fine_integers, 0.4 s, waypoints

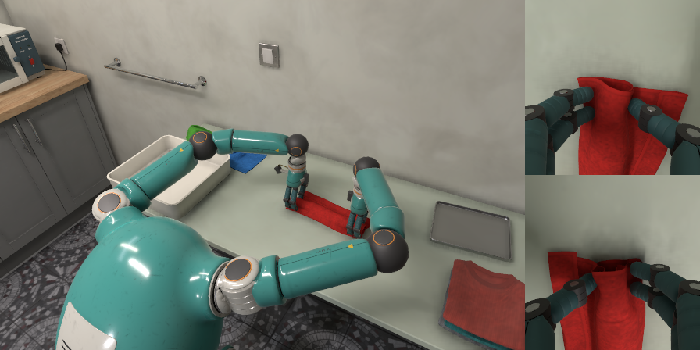R 561 -331 18, 0 0 -100, -100 0 0, 33, tips 0 -24 146, 12 26 146, -12 26 146. L 566 -99 19, 0 0 -100, 100 1 0, 34, tips 0 24 145, 12 -27 146, -12 -26 147. Base. Camera -268 -597 899, 63 48 -61, 57 -82 -6
56057,-33068,1767,22207,-22219,20,3255,0,-2394,14573,1151,2584,14610,-1152,2558,14636,56629,-9945,1910,-22121,-22262,2,3387,0,2448,14548,1152,-2722,14626,-1152,-2574,14707,0,0,0

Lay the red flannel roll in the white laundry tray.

56236,-33131,1551,22217,-22237,48,1914,0,-1558,14531,1152,1954,14604,-1151,1938,14627,56811,-9912,1536,-22180,-22326,-29,2022,0,1656,14547,1151,-2186,14694,-1151,-1847,14698,14,-21,-1
